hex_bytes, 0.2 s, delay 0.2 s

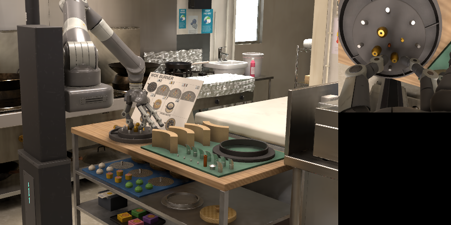R -153 562 2331, 0 100 0, 87 0 -50, 27, tips 0 -26 176, 30 123 158, 0 24 178, -30 123 159. Camera 632, 0 21 98, 100 -1 0

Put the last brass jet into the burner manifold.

92C9C46C37F77FF843D2380080080080080D7FA800800800800800800
